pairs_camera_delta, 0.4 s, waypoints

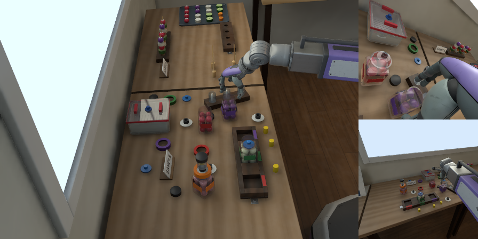R 197 -104 1545, 9 77 63, -73 -38 57, 64, tips 15 8 122, 23 87 123, 7 87 123, -8 31 78, -18 32 70. Base. Camera 1071, -9 -77 -64

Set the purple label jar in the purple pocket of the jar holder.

position x=-3 y=-1 z=+38 rotation rx=+0.2 ry=-2.1 rz=-2.0 grip=+1 thumb thumb_x=+0 thumb_y=+0 thumb_z=+0 index index_x=+0 index_y=+0 index_z=+0 middle middle_x=+0 middle_y=+1 middle_z=+0 ring ring_x=+0 ring_y=+0 ring_z=-1 little little_x=+0 little_y=+0 little_z=+0 | base forward=+0 left=+0 turn_left=+0.0
